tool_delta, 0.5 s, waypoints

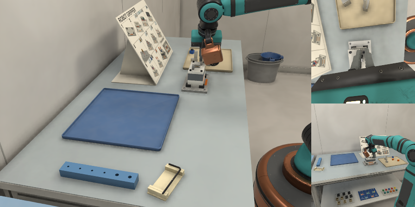R 187 401 1093, 2 94 33, 100 1 -9, 12. Camera 495, -1 48 87, 100 2 0

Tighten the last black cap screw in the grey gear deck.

R501500503504470481500
